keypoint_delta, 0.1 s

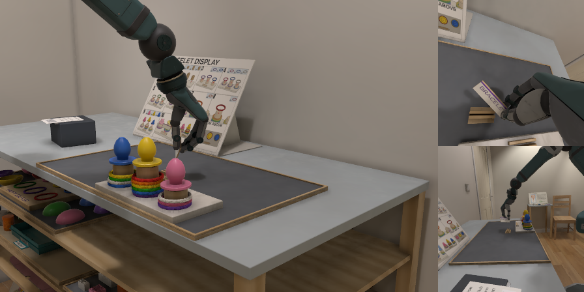R -87 242 1046, -32 94 10, 94 30 18, 0, tips 15 41 125, 23 54 125, 7 54 125. Base. Camera 1135, 0 23 97, 100 0 0

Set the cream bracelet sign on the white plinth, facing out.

R507500491487492516487495511t501514495i499494498m499493497 B500500500
